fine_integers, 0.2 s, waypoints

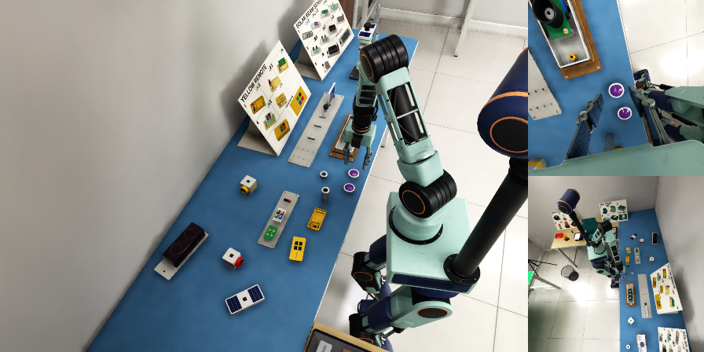R 199 -348 876, 0 -1 -100, -97 24 0, 58. Base. Camera 265 686 2036, 18 -61 -77, -98 -19 -8
19942,-34750,87593,19283,-24716,59,5781,0,0,0

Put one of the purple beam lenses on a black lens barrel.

20040,-34450,85993,19314,-24743,1,5781,0,-7,0
